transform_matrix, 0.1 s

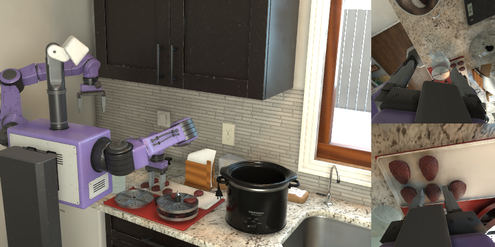R 536 -107 946, 0 0 -100, -6 -100 0, 48. L 481 202 1276, 0 0 -100, 77 -64 0, 94. Base. Camera -1100 -1089 1780, 86 44 -27, 46 -89 1
right matrix: 0.998 -0.065 -0.001 0.536 -0.065 -0.998 0.000 -0.107 -0.001 0.000 -1.000 0.946; gripper: 0.048
left matrix: 0.643 0.766 -0.002 0.481 0.766 -0.643 0.002 0.202 0.000 -0.003 -1.000 1.276; gripper: 0.094
base: 0.000 0.000 0.000

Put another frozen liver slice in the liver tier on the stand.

right matrix: 0.998 -0.064 -0.001 0.535 -0.064 -0.998 0.000 -0.108 -0.001 0.000 -1.000 0.946; gripper: 0.035
left matrix: 0.643 0.766 -0.002 0.481 0.766 -0.643 0.002 0.202 0.001 -0.003 -1.000 1.276
